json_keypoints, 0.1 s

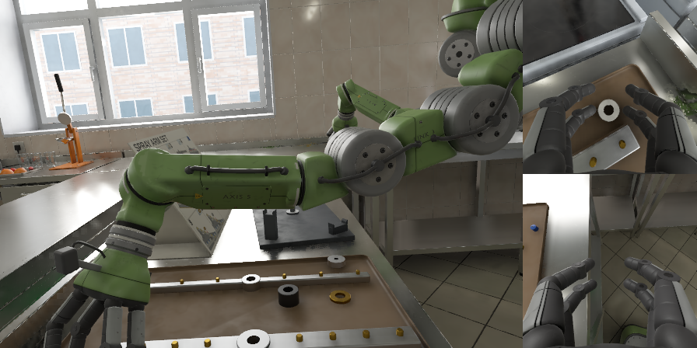R 442 -571 137, 16 -58 -80, -96 -27 0, 42, tips 18 -29 147, 18 29 147, -18 29 147, -18 -29 146. L 633 598 29, 12 60 -79, 98 -19 0, 42, tips 18 29 147, 18 -29 147, -18 -29 146, -18 29 146. Base. Camera 304 851 327, 32 -93 -20, -95 -31 -7
{"right": {"points": [422.3, -501.3, 232.6, 471.6, -563.0, 137.1, 412.0, -579.4, 137.0], "thumb": [18.4, -28.8, 146.5], "index": [18.4, 29.0, 146.9], "middle": [-18.4, 29.0, 146.9], "ring": [-18.4, -28.8, 146.5]}, "left": {"points": [618.8, 526.4, 124.8, 663.2, 592.0, 29.4, 602.0, 604.1, 29.6], "thumb": [18.4, 29.5, 146.9], "index": [18.4, -29.0, 146.8], "middle": [-18.4, -29.3, 146.4], "ring": [-18.4, 28.5, 146.2]}, "base": [0.0, 0.0, 0.000]}

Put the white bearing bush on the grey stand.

{"right": {"points": [423.1, -500.5, 232.8, 472.4, -562.3, 137.3, 412.6, -578.8, 137.3], "thumb": [18.4, -28.6, 146.6], "index": [18.4, 29.9, 146.6], "middle": [-18.4, 29.9, 146.6], "ring": [-18.4, -28.9, 146.4]}, "left": {"points": [618.5, 527.1, 124.5, 657.1, 593.4, 28.7, 606.7, 603.3, 29.0], "thumb": [18.4, 23.5, 146.9], "index": [18.4, -24.0, 146.8], "middle": [-18.4, -21.8, 146.9], "ring": [-18.4, 24.6, 146.2]}, "base": [0.0, -0.2, 0.000]}
